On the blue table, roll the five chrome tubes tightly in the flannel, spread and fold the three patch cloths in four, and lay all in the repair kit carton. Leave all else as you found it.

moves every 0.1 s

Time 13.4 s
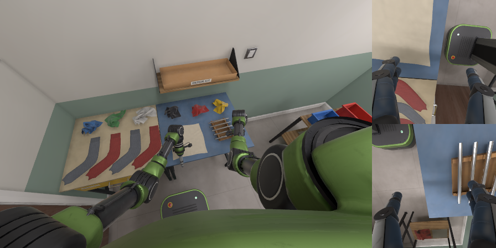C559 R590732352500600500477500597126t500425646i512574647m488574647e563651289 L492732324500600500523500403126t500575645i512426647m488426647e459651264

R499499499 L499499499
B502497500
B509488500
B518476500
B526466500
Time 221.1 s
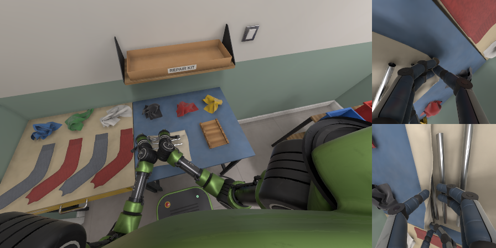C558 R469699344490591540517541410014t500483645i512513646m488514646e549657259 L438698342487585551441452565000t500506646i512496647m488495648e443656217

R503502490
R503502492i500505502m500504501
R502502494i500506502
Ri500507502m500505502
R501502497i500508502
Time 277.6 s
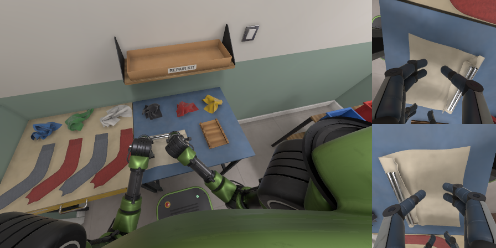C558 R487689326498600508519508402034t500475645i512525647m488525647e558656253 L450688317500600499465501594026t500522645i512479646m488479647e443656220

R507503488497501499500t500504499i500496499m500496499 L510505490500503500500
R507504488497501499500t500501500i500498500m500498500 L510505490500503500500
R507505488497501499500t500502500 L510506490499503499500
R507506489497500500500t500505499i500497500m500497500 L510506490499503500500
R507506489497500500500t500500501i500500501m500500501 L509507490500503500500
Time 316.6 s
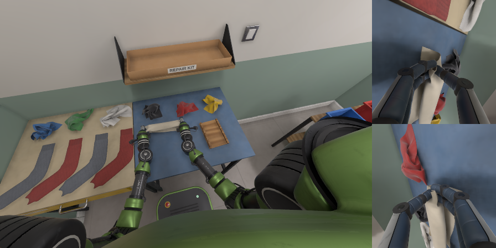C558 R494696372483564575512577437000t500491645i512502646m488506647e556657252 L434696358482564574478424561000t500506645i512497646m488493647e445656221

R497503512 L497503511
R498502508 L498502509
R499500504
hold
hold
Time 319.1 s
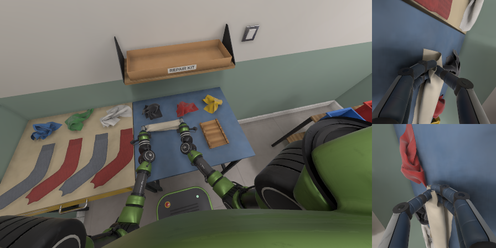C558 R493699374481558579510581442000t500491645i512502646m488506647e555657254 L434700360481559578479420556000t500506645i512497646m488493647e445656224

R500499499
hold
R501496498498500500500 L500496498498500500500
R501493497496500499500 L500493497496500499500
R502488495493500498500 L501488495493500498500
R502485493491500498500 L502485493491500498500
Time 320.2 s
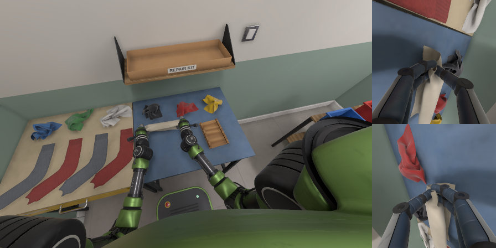C558 R494691369485575565513566426000t500491645i512502646m488506647e557656251 L434691355484575564475434571000t500506645i512497646m488493647e445656221

R503485486486499497500 L504485487486501496500
R503485485486499496500 L504485486486501497500
R503485485487499496500 L504485485486500497500
R503485485487500497500 L505485485486500497500
R503487484486500497500 L504486485487500496500
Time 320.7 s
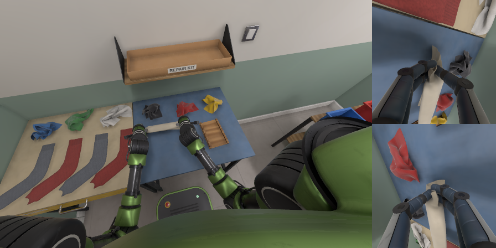C558 R496685364488586550517551416000t500491645i512502646m488506647e556657252 L436685350488586549473450582000t500506645i512497646m488493647e445656223

R504488484486500497500 L505488484487501496500
R504490484486500497500 L504490484486500497500
R504491485486500497500 L504491485486500497500
R503492486486500497500 L504492486486500497500
R503493486486500496500 L503493486486500496500
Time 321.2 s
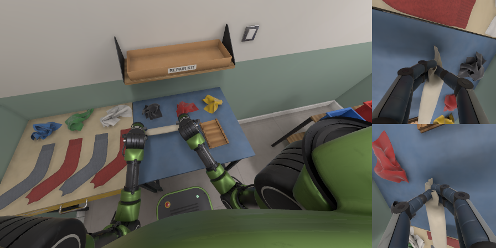C558 R497681357492595531518532407000t500491645i512502646m488506647e553657256 L438681343493595530471469590000t500506645i512497646m488493647e445657228

R503493486486500496500 L503494486486500496500
R504494486487500497500 L503494486487500497500
R504496486488500497500 L503496486488500497500
R503497488490500498500 L503496489490500498500
R502498491492500498500 L502498491492500498500
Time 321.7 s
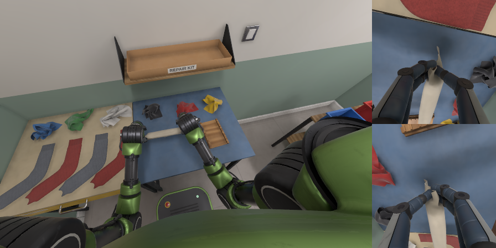C558 R499679350497599510520511403000t500492645i512502646m488506647e550657261 L440679336498600510470490595000t500506645i512497646m488493647e445657233

R501498495495500499500 L502498494495500499500
R501498497497500499500 L501499497497500499500
hold
L500499499
hold
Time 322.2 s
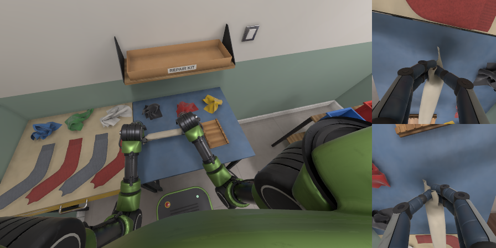C558 R499679349499600505520506402000t500492644i512502646m488506647e549657262 L440679335499600505470495595000t500506645i512497646m488493647e445657235

R500500499
hold
R500501501499500500500 L500501500499500500500
R500502502498500500500 L500502502498500500500
R499504505496500499500 L499505506496500499500
R498507509494500498500 L498507509494500499500
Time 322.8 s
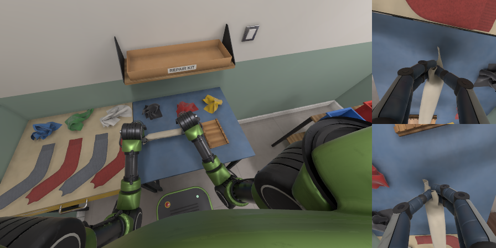C558 R499680349499600503520503402000t500492644i512502646m488506647e548656264 L440680336499600502470498595000t500506645i512497646m488493647e445657237

R497509512493500498500 L497509512493500498500
R497511514493500499500 L496511513493500498500
R497512514494500499500 L496512514494500498500
R497512514495500499500 L496512514495500499500
R497513514496500499500 L497512514496500499500
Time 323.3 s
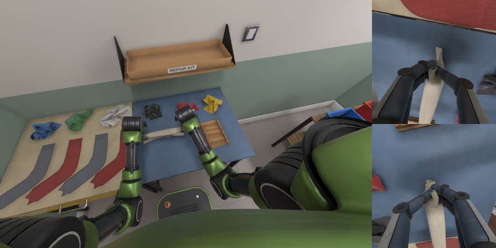C558 R498685355502600493520493402000t500492644i512502646m488506647e543655272 L438685341502600492470508595000t500506645i512497646m488493647e445655247

R497512515497500499500 L497512515497500500500
R496512515497500499500 L496512515498500499500
R496511515 L496512515498500499500
R496511515498500500500 L496511515
R497511516 L496511515499500500500
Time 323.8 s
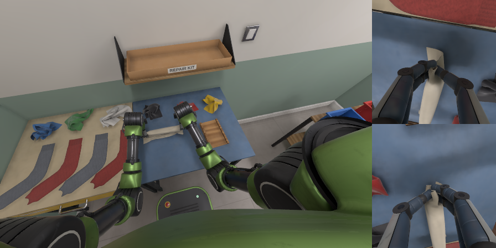C558 R496690361503599489520488403000t500492644i512502646m488506647e540653278 L437690347503599488470512595000t500506645i512497646m488493647e444654254

R497511516 L496511516
R497510516500501500500 L496511516499500500500
R496510516 L496510516
R496509517499500500500 L496509516
R496508517500500500500 L496508517
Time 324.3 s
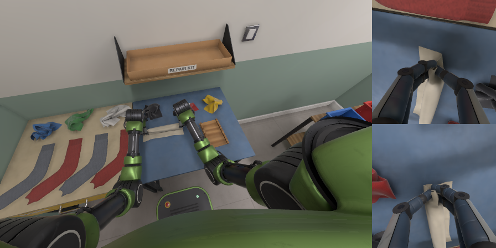C558 R494696369503599487519486403000t500492644i512502646m488506647e537651284 L435696355503599486470514594000t500506645i512497646m488493647e443652261

R496507517 L496507517
R496506517 L496506517
R496505516 L496505516502499501500
R497504513502500501500 L497504513
R498502510 L497502510
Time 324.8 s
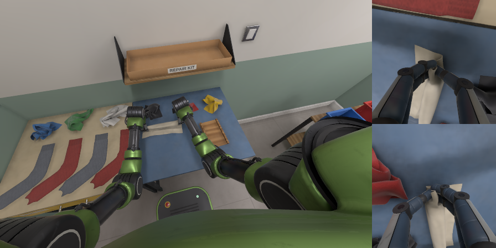C558 R492698376503599487519487403000t500492644i512502646m488506647e535649290 L433699362503599487470513594000t500506645i512497646m488493647e443650267

R499501506 L499501506
hold
hold
hold
R500500499501500500500 L500500499501500500500
R500500500
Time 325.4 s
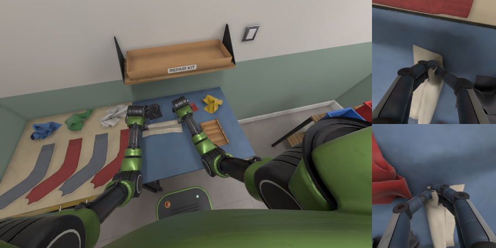C558 R492699379502599489520488403000t500492644i512502646m488506647e534648291 L433699364503599488469512594000t500506645i512497646m488493647e443649268

R500501500502500500500 L500501500502500500500
R500502501503500501500 L500502501503500501500
R500503500504500501500 L499503501504500501500
R500503500504500501500 L500503501504500501500
R500502500504500501500 L500502500504500501500
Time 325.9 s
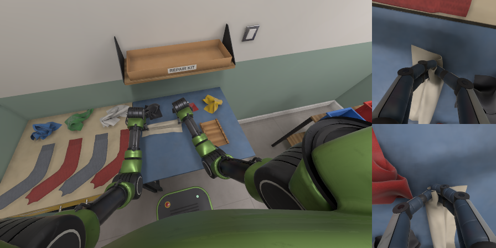C558 R492700379502600492520492402000t500492644i512502646m488506647e535649290 L433700365502600492469509595000t500506645i512497646m488492647e443650267

R500501501 L500502500
hold
hold
hold
hold
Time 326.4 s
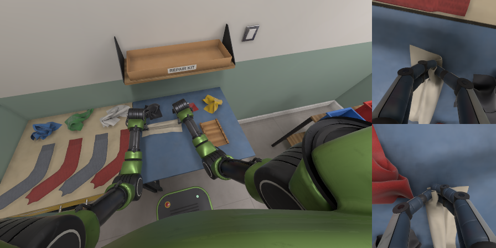C558 R492701380501600495520495402000t500492644i512502646m488506647e535649289 L432701366501600495469506595000t500506645i512497646m488493647e443650266

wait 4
Rt500520489i500486492m500484491 Lt500481489i500514492m500518491
Rt500505496i500501497m500498496 Lt500496496i500500497m500504496
Rt500489500i500515500m500512499 Lt500513500i500485500m500489499
Rt500484502i500519501m500516500 Lt500518501i500484501m500485500
Rt500482503i500520502m500517501 Lt500520502i500480502m500483501
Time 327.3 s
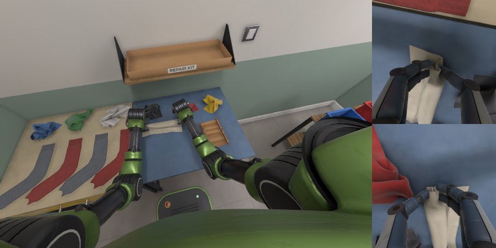C558 R492701380501600495520495402019t500481645i512516646m488517646e535649289 L432701366501600494469506595018t500518645i512484646m488483646e443650266

Rt500490501i500511501m500510501 Lt500510501i500489501
Rt500497500i500504500m500503500 Li500495500m500496500
Lt500499500
Lm500502500
R501499499
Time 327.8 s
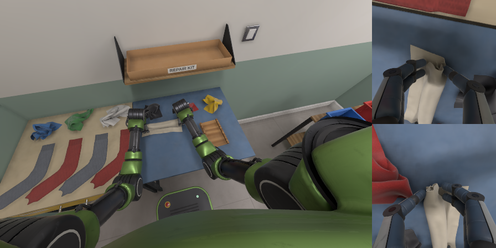C558 R492701380501600495520495402031t500475645i512523647m488523646e535649289 L432701365501600494469506595030t500524645i512477646m488476647e443650266

L499498499
R501498499
R501497499 L499497499
R502496499 L499496499
R503494500 L498494499
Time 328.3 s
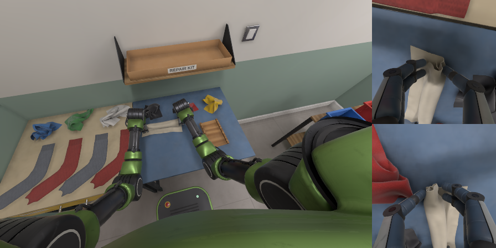C558 R492700380501600495520495402031t500475645i512523647m488523646e535649289 L432700365501600494469506595030t500524645i512477646m488477647e443650265

R504492500 L497492498
R504489500 L496489498
R504486500 L497486498
R502482500 L498482499
R500479499 L501479499
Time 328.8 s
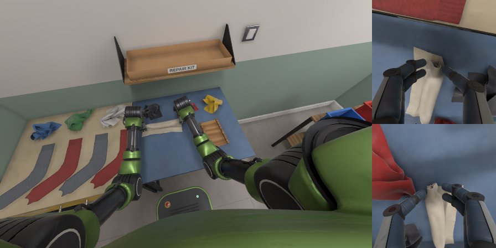C558 R494695380501600495520495402031t500475645i512523647m488523646e536649289 L431695365501600495469506595030t500524645i512477646m488477647e442650266

R499482499 L502482499
hold
hold
hold
R500499499t500499500i500501500m500501500 Lt500501500i500499500m500499500
R498499498501500500500t500491500i500509500m500509500 L502499499501501500500t500510500i500491500m500490500
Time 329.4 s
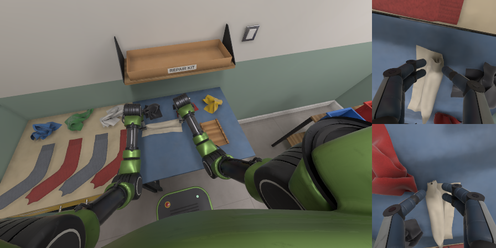C558 R493691380501600495520495402032t500475646i512524647m488524646e535649290 L431691365501600495469506595031t500524645i512476646m488477647e442650266

R495498497t500488500i500512500m500512500 L505499500t500513500i500488500m500487500
R492498495502500500500 L509498500502501501500m500489500
R488498494503500501500 L512498500503501501500
R486498492504500501500 L515498499504501501500t500502500
R485498492504500501500 L517498499504501501500
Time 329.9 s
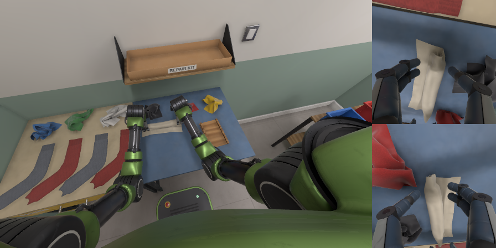C558 R489691378500600499520499402054t500464645i512535647m488535646e535650288 L436691365500600498471502596054t500537645i512465646m488465647e444650265

R484498491505500501500 L517498500505501501500
R484498491505500501500 L517498500505502501500
R483499491505499501500 L518498500505502501500
R484499491505499502500 L517498499505502502500
R483499491507500502500 L518498499507502502500
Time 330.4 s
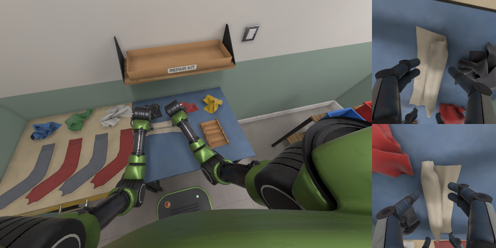C558 R481690375498600506520507402054t500464645i512535647m488535646e534651284 L443690366498600506474494596055t500537645i512465646m488465647e446652261

R485499490508500502500 L517500498508502502500
R488500490509500502500 L514500497509502502500
R493501491509500502500 L510501496509502502500
R497506493508500502500 L506507495508502502500
R499512494507500502500 L504512495507501502500
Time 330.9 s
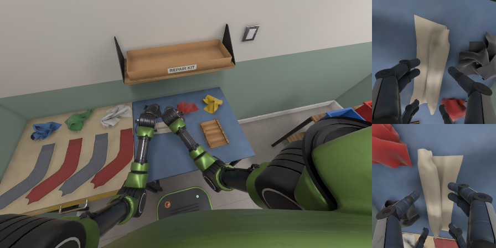C558 R477691372496598519520520404054t500464645i512535647m488535646e536653278 L448692365495598518477481595055t500537645i512465646m488465647e447654254

R500516495505499502500 L502515496505500501500
R501516496504499501500 L501516496504500501500
R501512497 L501512497
R501509497 L501509497
hold
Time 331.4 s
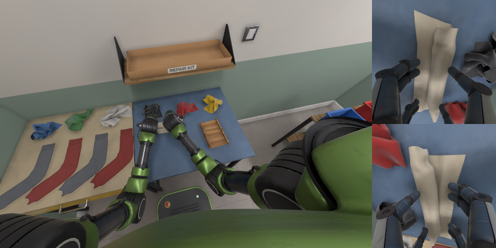C558 R477697371494597523520524405054t500464645i512535647m488535646e538654274 L448697364494597523477476594055t500537645i512465646m488465647e447655249

L500502498
R501500499
hold
hold
R500500499 L500501499
R500501499
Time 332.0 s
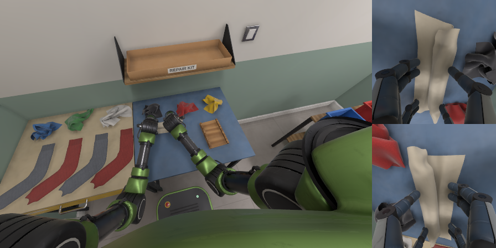C558 R477698371494597523520524405054t500464645i512535647m488535646e538654274 L448698364494597523477476594055t500537645i512465646m488465647e447655249

R500502498 L501502498
R501502497 L501501497
R502501495 L502501495
R502500494 L502499494
hold
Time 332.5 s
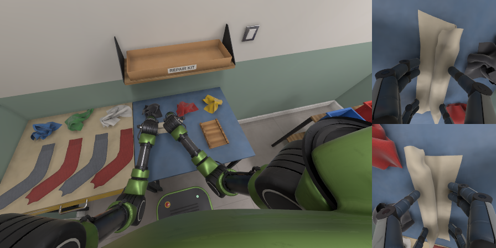C558 R478698369494597523520524405055t500463645i512535647m488535646e539654273 L448698363494597523477476594055t500537645i512465646m488465647e447655248

hold
L500500499
hold
hold
R500499499
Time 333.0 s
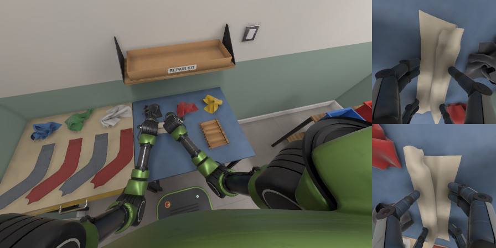C558 R478698369494597523520524405055t500463645i512535647m488535646e539654273 L448699362494597523477476594055t500537645i512465646m488465647e447655247

hold
R501499497 L501499497
R501499495 L501499494
R502499492 L502499492
R502499492 L502499492
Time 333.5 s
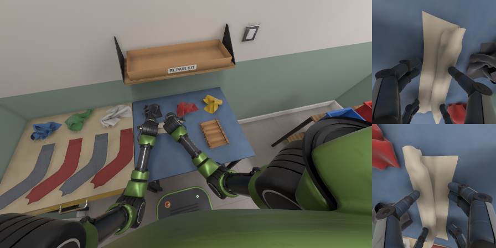C558 R478698367494597523520524405055t500463645i512535647m488535646e540655272 L449698361494597523477476594055t500537645i512465646m488465647e447656246

R502499492 L502499492
R502500492 L502500493
R502500492 L502500493
R502500492 L502500492
R502499493 L502499492
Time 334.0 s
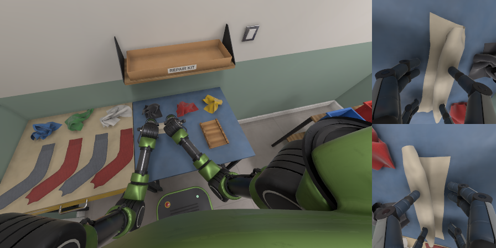C558 R479698364494597523520524405055t500463645i512535647m488535646e542655269 L450698358494597523477476594055t500537645i512465646m488465647e447656243

R502499493 L502499492
hold
Lt500499500
hold
R500500499
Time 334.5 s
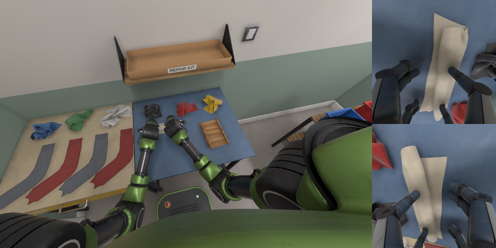C558 R479698363494597523520524405055t500463645i512535647m488535646e542656268 L450698356494597523477476594055t500537645i512465646m488465647e446656242

hold
hold
hold
R501500497 L501500497
R502500494 L502500494
R502500492 L502500492
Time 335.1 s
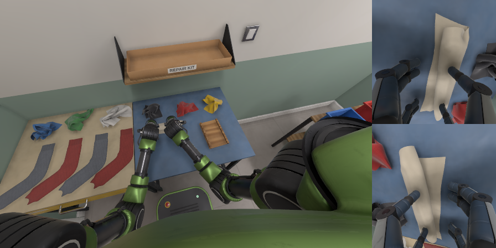C558 R479699362494597523520524405055t500463645i512535647m488535646e543656268 L450698355494597523477476594055t500537645i512465646m488465647e446656241

R502499492 L502500492t500499501
R502499493 L502500492
R502499493 L502500493
R502500492 L502500492t500499500
R501500492 L502500493
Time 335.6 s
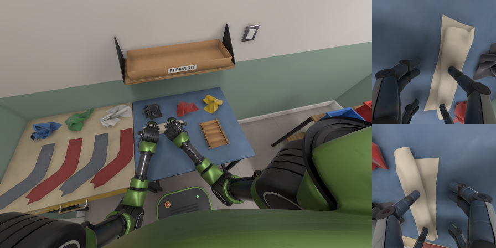C558 R480699359494597523520524405055t500463645i512535647m488535646e544656266 L451698352494597523477476594055t500537646i512465646m488465647e446656238

R501500494 L501500494
hold
Lt500500499
hold
hold
R503496500 L501496499t500501500
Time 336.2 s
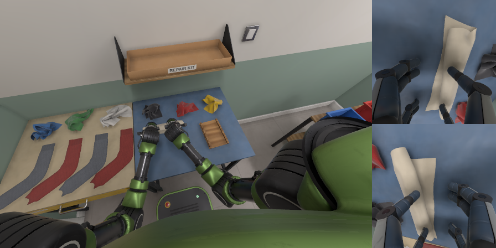C558 R480699358494597523520524405055t500463645i512535647m488535646e545656265 L451699351494597523477476594054t500536645i512465646m488465647e446657237

R505493501 L501493499
R504490505 L500490502
R500489509 L499489506
R497491515 L497491511
R495494519 L496494515
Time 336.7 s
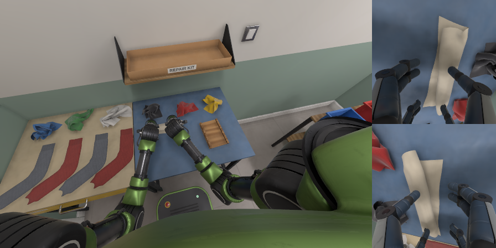C558 R481695362494597523520524405055t500463645i512535647m488535646e544656267 L450695354494597523477476594055t500537645i512465646m488465647e446656239

R495499520 L496499516
R495503518 L496503515
R497506512 L498507510
R499508506 L499508506
R500507500 L500507500
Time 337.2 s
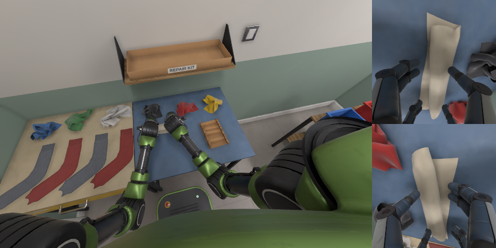C558 R479697368495597523520524405055t500463645i512535647m488535646e540655271 L449697359494597523477477594055t500537645i512465646m488465647e447656244

R501506497 L500506497
R501504494 L501504495
R502503493 L502502493
R502501492 L502500492
R503500491 L502499492
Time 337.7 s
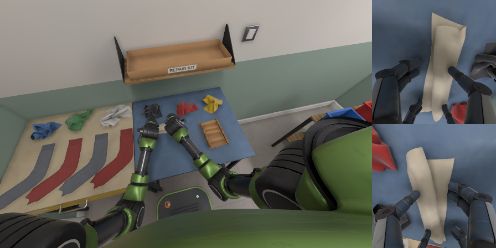C558 R479699366494597523520524405055t500463645i512535647m488535646e541655270 L450699357494597523477476594055t500537645i512465646m488465647e446656242

R502499491 L502499493
R502499491 L502499493
R502499492 L502500492
R502500491 L502500492
R502500491 L502500492
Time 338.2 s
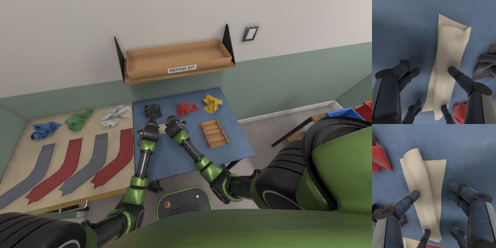C558 R480699362494597523520524405055t500463645i512535647m488535646e543656268 L450699354494597523477476594055t500537645i512465646m488465647e446656240

R502500491 L502499493
R502499492 L502499492
R502499492 L502499492
R503499492 L502499492
R503500491 L502499493
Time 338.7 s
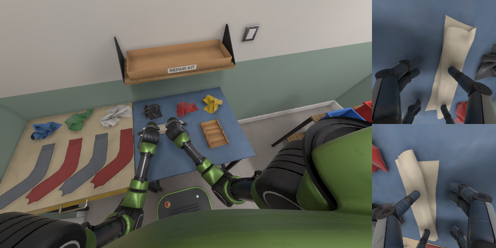C558 R481699359494597523520524405055t500463645i512535647m488535646e545656265 L451699351494597523477476594055t500537645i512465646m488465647e446657237

R502500491 L502499493
R502499491 L502500493
R502499492 L502500492
R502500492 L502500492
R502500492 L502499492
